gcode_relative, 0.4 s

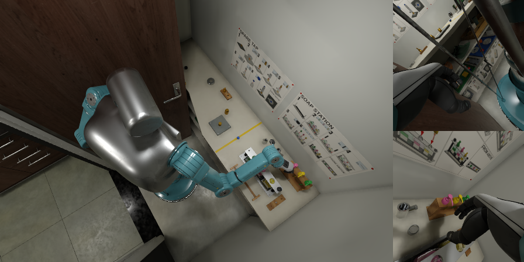R 352 -599 1030, 0 -2 -100, 28 -96 2, 44, tips 15 18 124, 24 77 125, 6 77 125. L 144 173 795, 3 -3 -100, -76 65 -4, 45, tips 15 -17 124, 24 -76 125, 7 -77 125. Base. Camera -69 -372 2169, 26 22 -94, 60 -80 -2

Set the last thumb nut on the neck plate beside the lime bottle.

T1 G91 G1 X47.0 Y63.2 Z-6.2 A0.3 B0.1 C29.9 S44.6
T2 G91 G1 X0.0 Y0.0 Z0.0 A0.0 B0.0 C0.0 S45.3
